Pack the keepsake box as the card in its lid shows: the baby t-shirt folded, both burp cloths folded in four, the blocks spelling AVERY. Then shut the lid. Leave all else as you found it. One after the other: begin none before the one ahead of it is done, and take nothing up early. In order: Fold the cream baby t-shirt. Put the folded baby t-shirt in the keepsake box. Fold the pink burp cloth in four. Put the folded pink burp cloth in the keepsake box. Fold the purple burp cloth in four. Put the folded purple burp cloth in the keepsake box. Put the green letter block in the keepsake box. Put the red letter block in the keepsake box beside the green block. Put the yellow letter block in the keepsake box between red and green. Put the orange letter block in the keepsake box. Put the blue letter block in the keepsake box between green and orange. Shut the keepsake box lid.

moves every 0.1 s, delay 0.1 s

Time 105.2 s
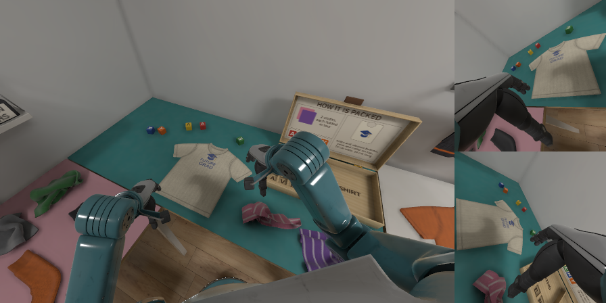C548 R522603322500600500478500597096t515488623i521606624m504606625e573606275 L446623306500600500522500403096t515512623i521394624m504394625e435613223 E488548

hold
E490502
E465507
E432514
E402521
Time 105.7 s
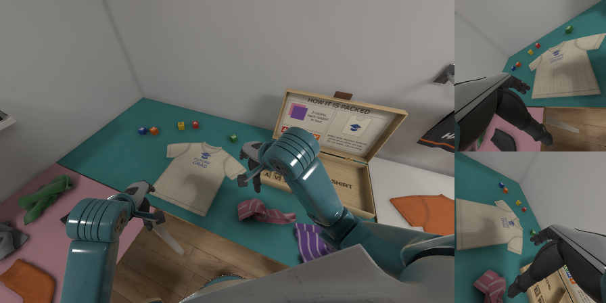C549 R514603323500600500470500595096t515488623i521606624m504606625e569606281 L440622301500600500530500405096t515512623i521394624m504394625e436613218 E483549

E385525
E385524
E403520
E435514
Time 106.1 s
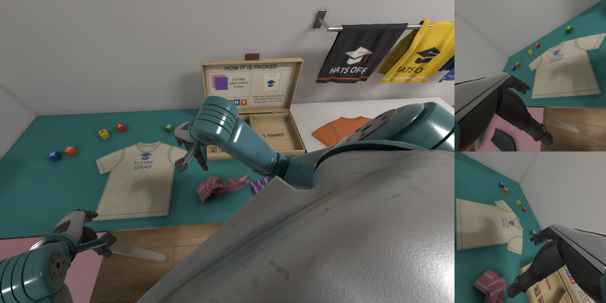C555 R470601320500600500429500570096t515488623i521606624m504606625e538604309 L415621267500600500571500430096t515512623i521394624m504394625e450611191 E455555

hold
hold
hold
hold
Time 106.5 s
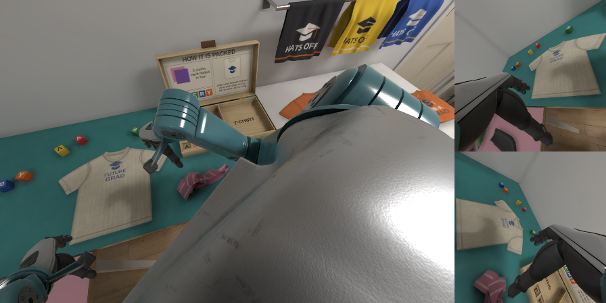C557 R456601315500600500418500558096t515488623i521606624m504606625e525604314 L411620253500600500582500442096t515512623i521394624m504394625e458611184 E446557

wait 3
E510500
E533502
E564505
E596508
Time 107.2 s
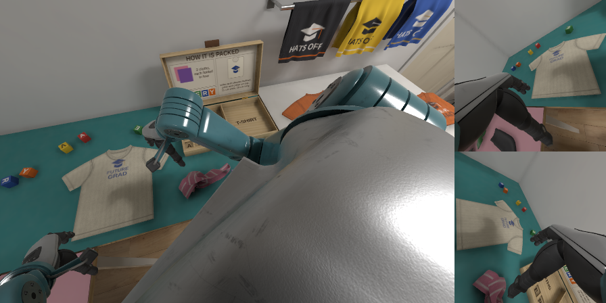C557 R460601317500600500421500561096t515488623i521606624m504606625e529604313 L412620257500600500579500439096t515512623i521394624m504394625e456611186 E448557

E622510
E639512
E645512
E639512
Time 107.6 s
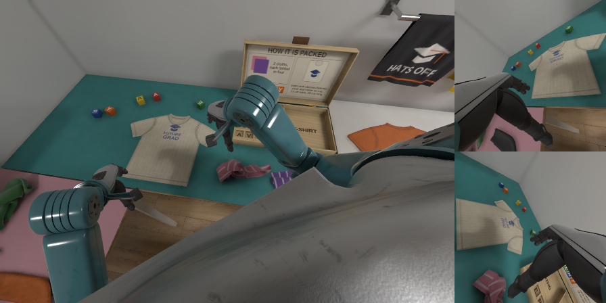C560 R503600327500600500459500591096t515488623i521606624m504606625e562603292 L433619297500600500541500409096t515512623i521394624m504394625e438610213 E476560

E622510
E595508
E560505
hold
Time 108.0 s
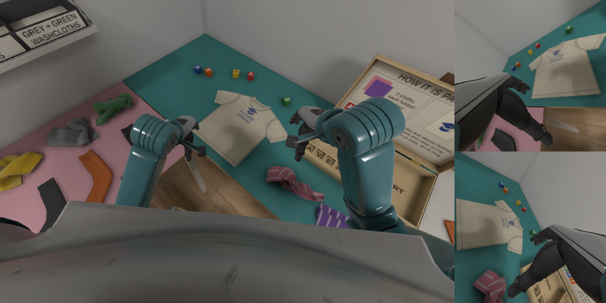C562 R552599313500600500513500599096t515488623i521606624m504606625e583602251 L476619324500600500487500401096t515512623i521394624m504394625e437609251 E508562

hold
hold
hold
hold
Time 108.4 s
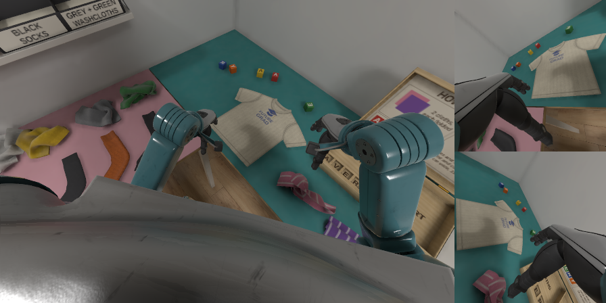C563 R560599307500600500524500597096t515488623i521606624m504606625e584602243 L485619327500600500476500403096t515512623i521394624m504394625e439609258 E514563

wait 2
B504504505
B514512516
B525522529
B534531540
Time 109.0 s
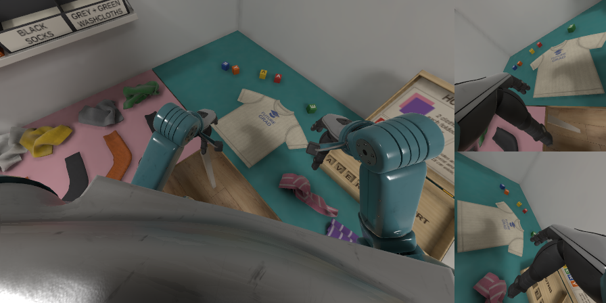C563 R559599308500600500524500597096t515488623i521606624m504606625e584602244 L485618327500600500476500403096t515512623i521394624m504394625e438609259 E514563

B539536547
B540536548
B536533543
B529526534
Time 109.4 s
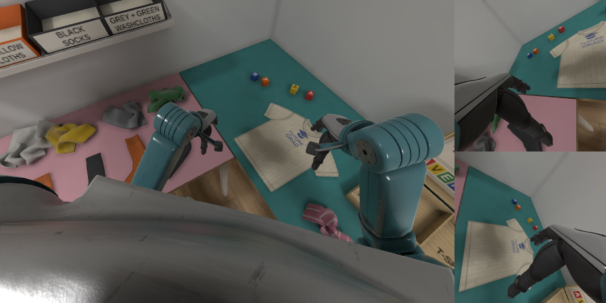C563 R560599307500600500524500597096t515488623i521606624m504606625e585602243 L485619327500600500476500403096t515512623i521394624m504394625e439609257 E514563

B519517523
B507507510
hold
hold
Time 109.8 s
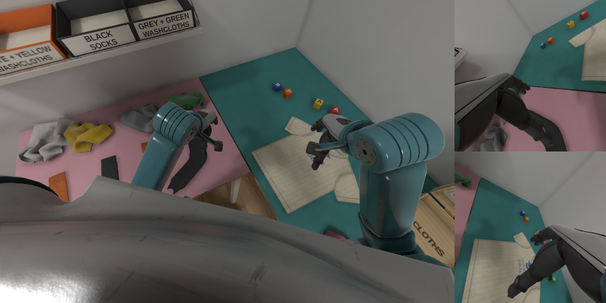C563 R560599307501600499524500597096t515488623i521606624m504606625e585602242 L486619326500600500476500403096t515512623i521394624m504394625e439609257 E514563

hold
hold
hold
hold
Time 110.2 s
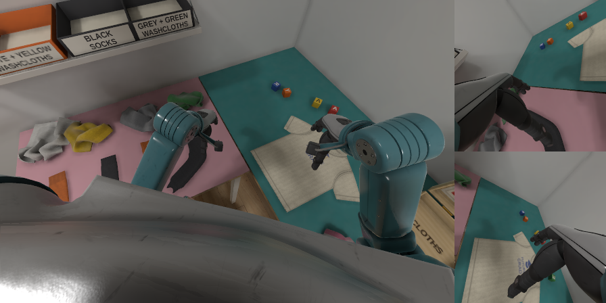C563 R560599307500600500524500597096t515488623i521606624m504606625e585602243 L485619327500600500476500403096t515512623i521394624m504394625e439609257 E514563

E498500
E482497
E452491
E418485
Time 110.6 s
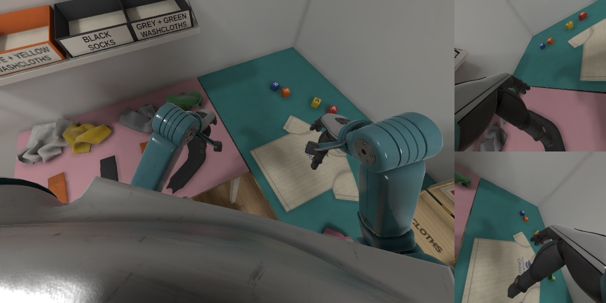C563 R558599308500600500522500598096t515488623i521606624m504606625e584602244 L484619326500600500478500402096t515512623i521394624m504394625e438609256 E513563

E393480
E384479
E393481
E420486
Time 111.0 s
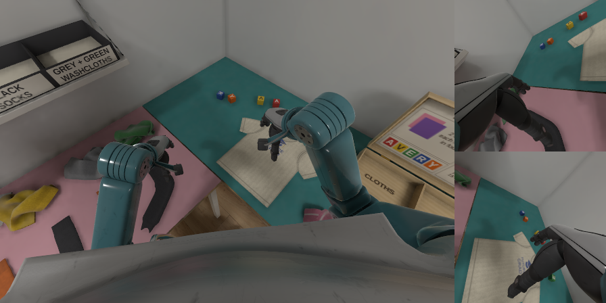C558 R525600324500600500481500598096t515488623i521606624m504606625e574604276 L449620311500600500519500402096t515512623i521394624m504394625e435610228 E490558

hold
hold
hold
hold
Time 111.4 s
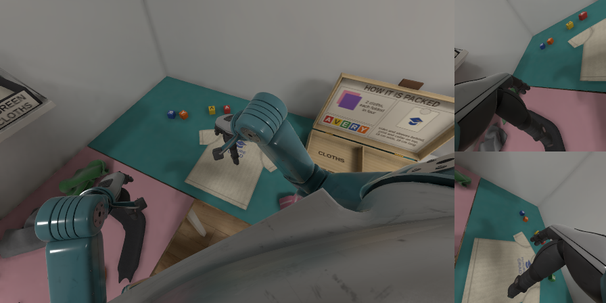C556 R500601326500600500455500589096t515488623i521606624m504606625e560604293 L430620293500600500545500411096t515512623i521394624m504394625e439611210 E474556

hold
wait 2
R501509513500496500500t500504501i500496501m500496500 L510504507500497500500t500496501i500504501m500504500e497499505
R501518527500492500500t500510501i500490501m500490500 L520508513500493500500t500490501i500510501m500510500e494499511
R502521533500490500500t500511501i500488501m500488500 L524510516500492500500t500489501i500512501m500512500e493498515
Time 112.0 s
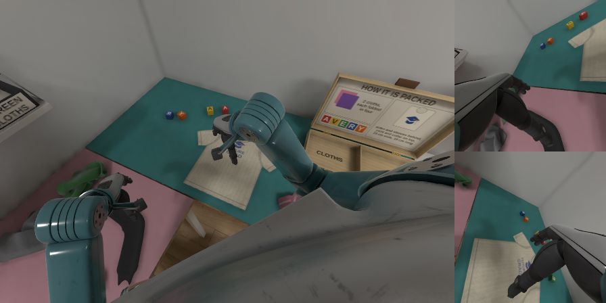C555 R499603328500600500453500588096t515489623i521605625m504606625e562604294 L432621294500600500547500412096t515511623i521395625m504394625e439611211 E474556

R502521533500490501500t500512500i500488500m500488500 L524510516500492500500t500488500i500512500m500512500e496498517
R501520532500490501500t500512500i500489500m500488500 L523510515500492500500t500488500i500511500m500512500e506499517
R502521532501490500500t500512500i500489500m500488500 L524509515500492500500t500488500i500511500m500512500e517500516
R502521533501491500500t500513500i500489500m500488500 L524509516500492500500t500487500i500512500m500512500e522499515
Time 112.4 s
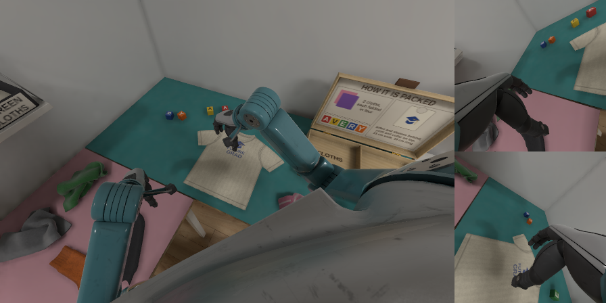C556 R500612342500600499440501580072t515503624i521589626m504591625e569602295 L442626300500600500557500418072t515497624i521411625m504409625e438610217 E474556

R502521532500491501500t500512500i500489500m500488500 L524509516500492500500t500488500i500511500m500512500e521498516
R501520532500490501500t500501500i500497500m500496500 L524510515500492499500t500499500i500502500m500504500e512497518
R501520532501490500500t500509499i500494499m500497499 L524510515501492499500t500490499i500506499m500503499e503495521
R501520532501490500500t500499500i500497500m500498500 L524509516501492500500t500501500i500503500m500502500e499493524
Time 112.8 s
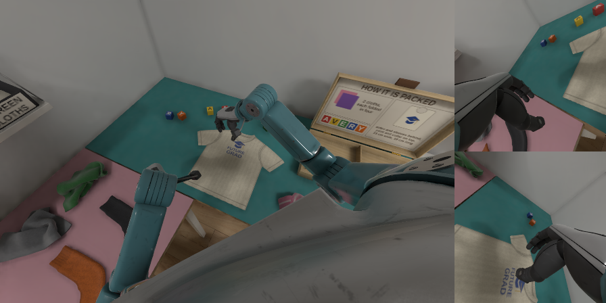C556 R500621356500600499429501571046t515516624i521577626m504577625e571599300 L452630307500600499567500426047t515484624i521423626m504423625e446609225 E474556

R501521532500490501500t500503500i500496500m500495500 L523509515500492500500t500497500i500505500m500505500e500491526
R502521532500491501500t500504500i500497500m500498500 L523510515500492500500t500494500i500504500m500502500e503490526
R502521531501491500500t502522495i500486497m500494498 L523510515500492500500t502476495i500514497m500507498e505490525
R501519524501492500500t500501500i500499500m500499500 L516511511500493499500t500499500i500501500m500501500e503491520
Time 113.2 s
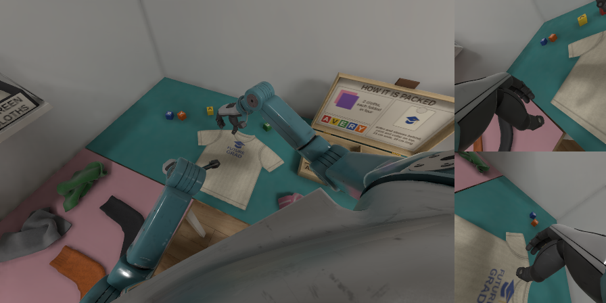C556 R501630370500600499420500559041t515518624i521574625m504574625e569595306 L462634314500600500576500434040t515481624i521427625m504426625e447606236 E474556

R500517518500494500500t501512498i500492499m500494500 L510512507500494499500t500504501i500497501e500493514
R499515515500494500500t499490502i500507501m500501501 L507512505500494500500e499494512
R499515514501494500500 L507513505500495500500e500494511
R500516515501494500500 L506513505500495499500i500499500e501494511
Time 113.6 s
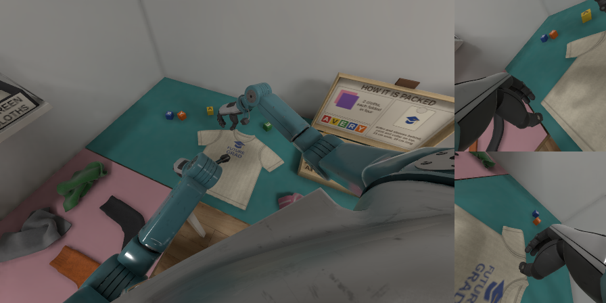C555 R501637379500600499414500550024t516529623i521567624m504570625e564592311 L468639318500600500582500443035t516478624i521428626m504427625e447602243 E474556

R500516515500495500500 L506513505500494499500e502493511
R500516515500495500500 L507513505500494500500e504492512
R500516514500495500500 L507512505500495500500e504492512
R500515508500496500500 L504513503500497500500e502495508
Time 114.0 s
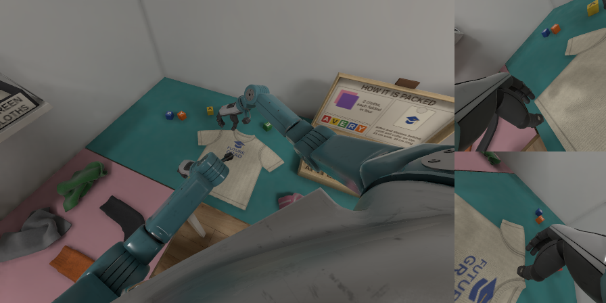C556 R501644386500600500410500543037t515521624i521573625m504573625e558588316 L471645320500600500586500450037t515479625i521427626m504427625e449599248 E474556

R500513502 L501513501e499498504
R500513500 L500513500e498499502
R500512500 L499512500e498499501
R500508500 L500507500e499499501
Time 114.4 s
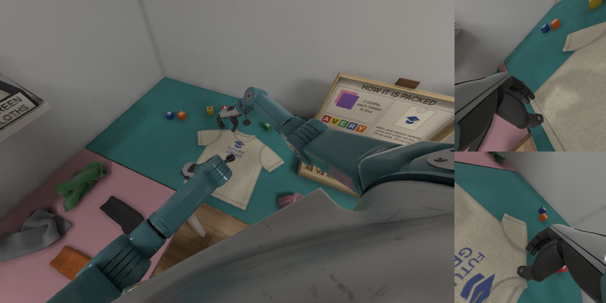C556 R501650387500600500408500540037t515520624i521573625m504573625e553586318 L472650321500600500588500452037t515479625i521427626m504427625e449598251 E474556

L500503500
R500500500
hold
hold
R500502500 L500502500
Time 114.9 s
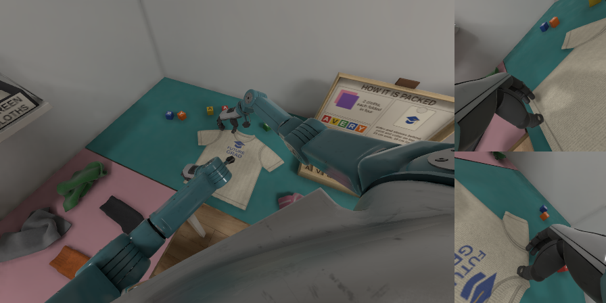C556 R501652388500600500408500540037t515520624i521573625m504573625e552586318 L472652321500600500588500452037t515479625i521427626m504427625e449597251 E474556

R500505500 L500504500e498498502
R500506500 L500506500e497497504
R500506500 L500506500e497497504
R500506500 L500505500e498498503
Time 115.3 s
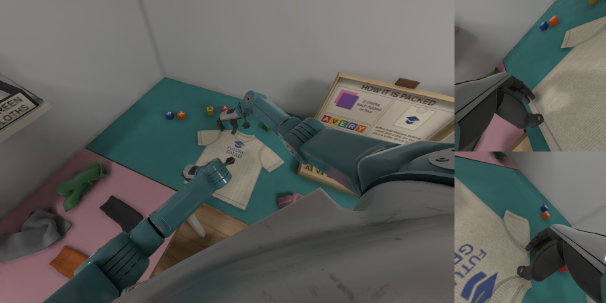C556 R501654388500600500408500540037t515520624i521573625m504573625e551585318 L472654321500600500588500452037t515479625i521427626m504427625e448597252 E474556

R500505500 L500505500e498498503
R500505500 L500506500e498498503
R500506500 L500506500e499497503
R500506500 L500506501e499497503
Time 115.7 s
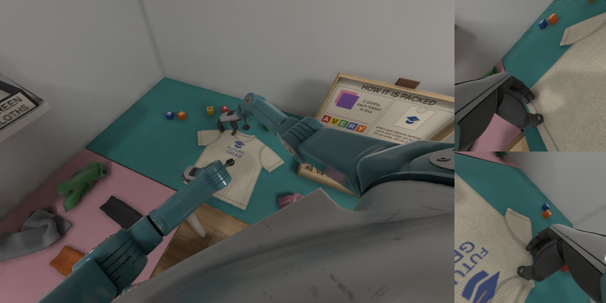C556 R501656388500600500408500540037t515520624i521573625m504573625e549585319 L472656321500600500588500452037t515479625i521427626m504427625e447596253 E474556

R500500500 L500500500
hold
Rt500501500 Lt500501499
hold
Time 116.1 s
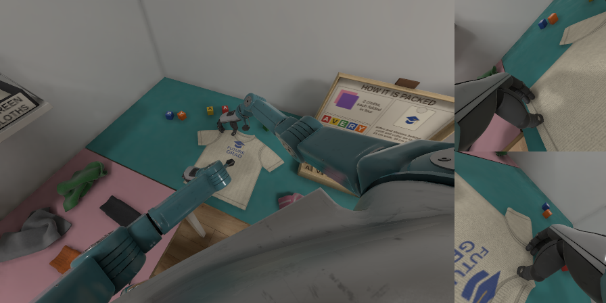C556 R501657388500600500408500540038t515520624i521573625m504573625e549585319 L472657321500600500588500452037t515479625i521427626m504427625e446595254 E474556

hold
hold
hold
R501501500 L501501500
R501502500 L501502500i500499499
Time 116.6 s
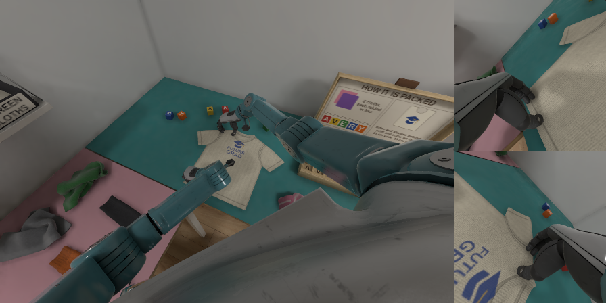C556 R501657388500600500408500540037t515521624i521573625m504573625e549585319 L472657321500600500588500452038t515480624i521427626m504427625e447595254 E474556

R500502500
R500503500 L500503500t500500501
Ri500500501 Lt500498500
Rt500500501 Lt500493499i500504500m500502500
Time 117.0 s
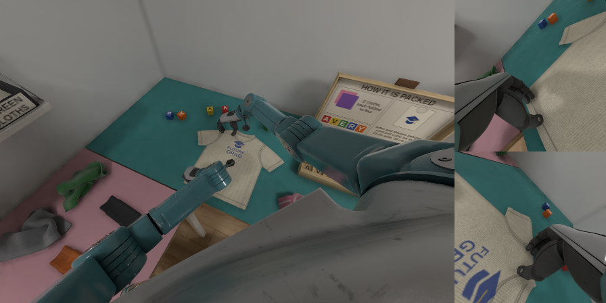C555 R501657388500600500408500540037t515521624i521573625m504573625e548584319 L472657321500600500588500452038t515479624i521427625m504427625e447595254 E474556

Lt501487497i500509499m500504499
Lt501487497i500509499m500505499
R501504499t499500500i500501500 Lt501492499
L500502500t500499501i500501501
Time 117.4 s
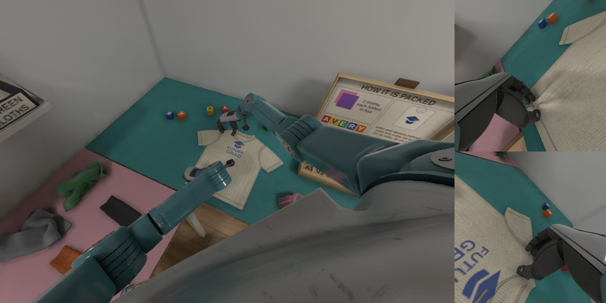C555 R501657388500600500408500540037t515521625i521572626m504573625e548584319 L472657321500600500588500452020t516468622i521434624m504431624e447595254 E474556

Lt499504502i500499501m500501501
Ri500501500
Rt499499500 Lm500501501
Ri500501500
Lt500502501
hold
Rt500501500 Lt500502501
Rt501511498i500494499m500497500 Lt500503501i500498501m500499501
Rt502522494i500486497m500493498 Lt500505501i500496501m500498501
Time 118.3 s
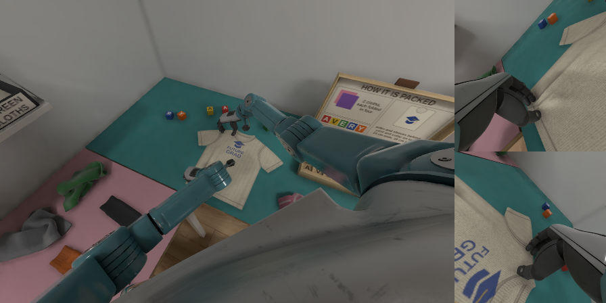C555 R501657388500600500408500540037t515521625i521573625m504573625e548584319 L472657321500600500588500452022t515470624i521435624m504433625e447595254 E474556

R500503500t503532489i499480494m500490497 Lt500506501i500496501m500497501
R500502500t502522493i499485496m500492498 Lt500506500i500496500
R500501500t500506499i500495499m500496500 Lt500505500i500496500m500497500
R500502500t499497502i500499501m500499501 Lt500504500i500496500m500497500
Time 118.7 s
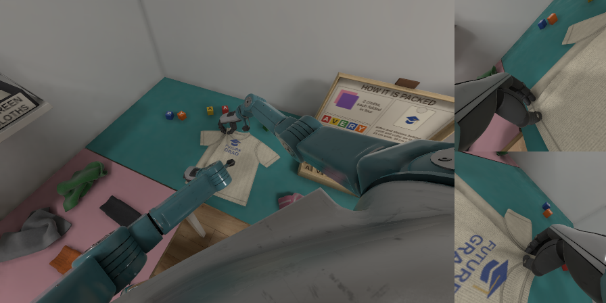C555 R501658388500600500408500540003t517544619i520559622m504564623e548584319 L472657321500600500588500452027t515474624i521432625m504432625e447595254 E474556

Rt499495503i500500501m500500501 L499502499t500503500m500497500
R500503500t499494503i500501501 Lt500503500i500497501m500497501
Rt499494502i500502501m500501501 L499503500
Lt500498501i500502501m500502501
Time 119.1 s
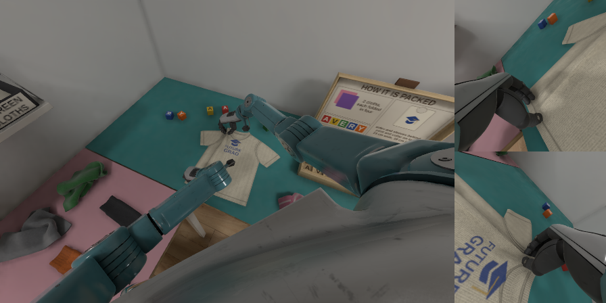C555 R501658388500600500408500540006t516540622i521558623m504562623e548584319 L472657321500600500588500452033t515477624i521429625m504430625e447595254 E474556

Rt499493502i500505502m500502502 Lt501488498i500506499m500503499
Rt499490502i501508502m500504501 Lt503472492i500517495m500509497
Rt499489502i501509502m500505501 Lt504464485i499523491m500513495
Rt500489502i501508502m500505501 L500501500t502477491i499515495m500509498
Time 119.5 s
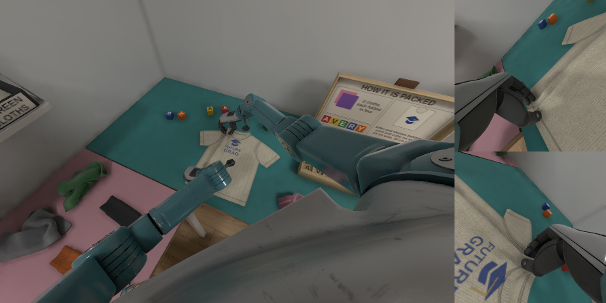C555 R501657388500600500408500540012t515535623i521561624m504563624e548584320 L472657321500600500588500452018t516467623i521436624m504433624e447595254 E474556

R502503499t500491501i500507501m500504501 L500500500t500494498i500505499m500503500
Rt500492501i500507501m500503501 L500502500t500500501i500503500m500499501
Rt500494501 Lt500504503i500501501m500499502
Rt500495501m500501500 Lt499505503i500500501
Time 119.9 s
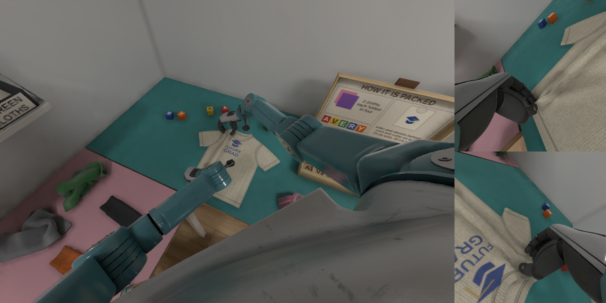C555 R501657388500600500408500540027t515526624i521567625m504568625e548584319 L472658321500600500588500452001t517456620i521441623m504440623e447595254 E474556

R500503499 Lt499505502i500499501
Rt500502500i500498500m500497500 L499503500
Rt501513498i500493499m500496499 Lt500506501i500497501m500497501
Rt503528491i499483495m500491497 L500502500t499509502i501494502m500495502
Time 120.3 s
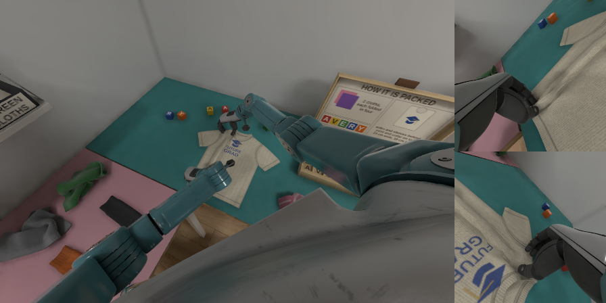C555 R501657388500600500408500540031t515524624i521570625m504569625e548584319 L472657321500600500588500452006t516461622i520442624m504440624e447595254 E474556

Rt504538484i499476491m500487495 Lt499510502i501493502m500494502
Rt503526489i499483494m500490497 Lt500509502i501493502m500494502
R500502500t501511496i500492497m500495499 Lt500507501i500493501m500495501
Rt500504499i500495499m500499500 Lt500505501i500494501m500495501
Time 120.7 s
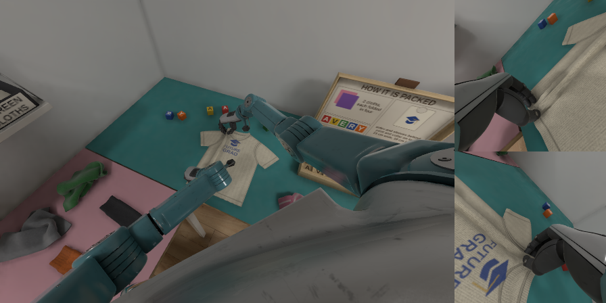C555 R501658388500600500408500540001t517543620i521558623m504560623e548584319 L472657321500600500588500452018t515470624i521438625m504437625e447595254 E474556

Rt500500501i500497500m500499501 L499503500t500504501i500494501
R500503500t499497502i500499501m500500501
Rt499496502i500500501
L499503500t500499500i500499500m499500500
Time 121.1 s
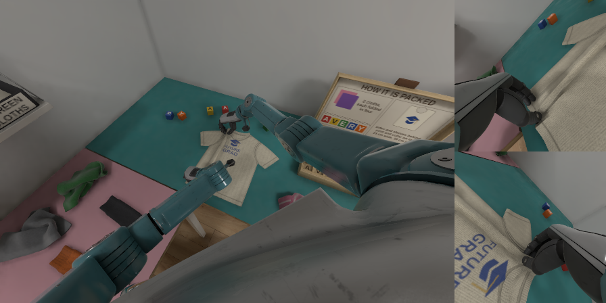C555 R501657388500600500408500540003t516540622i521557624m504559624e548584319 L472657321500600500588500452026t515474625i521433626m504433625e447595254 E474556

Rt499495502i500503501m500502501 L499502500t501489497i500506498m500503499
Rt499492502i500505501m500504501 Lt502479494i500513497m500506498
R501503500t499491502i500506501 L499503500t503471489i499519494m500509497
Rt499490502i500506502m500504501 Lt503476490m500508497
Rt500491501i500505501m500504501 Lt501487494
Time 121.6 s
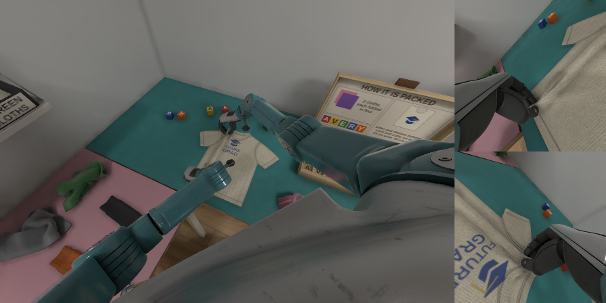C555 R501657388500600500408500540010t515536623i521560624m504561624e548584319 L472657321500600500588500452002t516457620i521442623m504438623e447595254 E474556

R501503499t500492501i500505501m500503501 L500502500t501492498i500507498m500502500
Rt500493501i500504501 Lt501498500i500504499m500500501
Lt500501501i500502500
Rt500501500i500501500 Lt500503501i500501500m500500501
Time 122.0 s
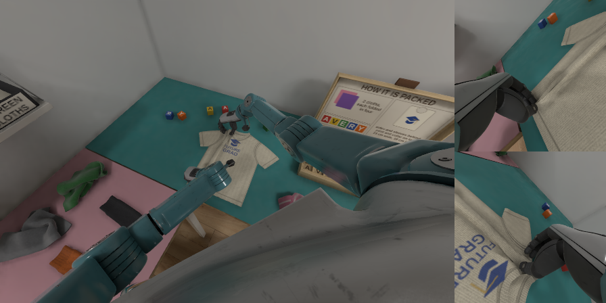C555 R501657388500600500408500540020t515529624i521564625m504564625e548584319 L472657321500600500588500452000t516456621i521442624m504440623e447595254 E474556

Rt501509498i500496499m500498499 L500503500t500504502i500500501m500499501
R501503499t501515496i500492497m500496498 Lt500505502i500499501
Rt502523492i500486495m500493497 Lm500498501
R501502500t504529486i499481492m500490496 Lt499505501i500498501
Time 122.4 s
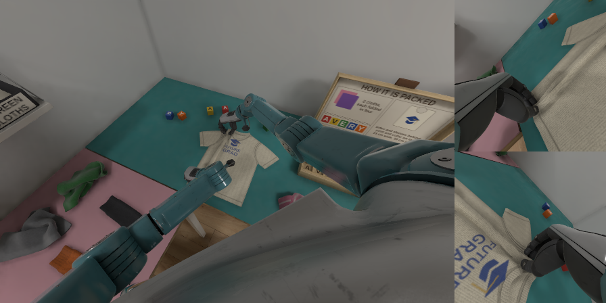C555 R501657388500600500408500540007t516538622i521559623m504562624e548584319 L472657321500600500588500452004t516460623i521442624m504440624e447595254 E474556

Rt504527486i499482492m501490496 L500502500t499504501i501497501m500498501
R500502500t504527486i499481492 Lt500498500i500501500m500500501
Rt504527485i499480491m501491497 Lt501490497i500505498m500502499
R500503500t504526486i499480491 Lt501484495i500509497m500504499
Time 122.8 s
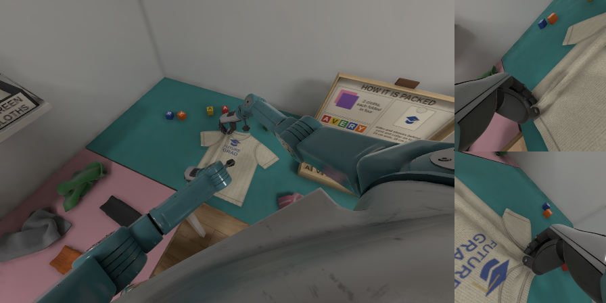C555 R501657388500600500408500540000t517543621i522558624m505558623e548585319 L472657321500600500588500452007t516463623i521442624m504440625e447595254 E474556

Rt502528484i495479490m500489496 Lt502480491i499512495m500506497
Rt503527486i492484493 Lt503474487i499517492m501508497
R501502500t505528485i493482492m500489496 Lt504469483i499521490m501510496
Rt505529484i494481491m500488495 Lt505468482i499523489m501510496
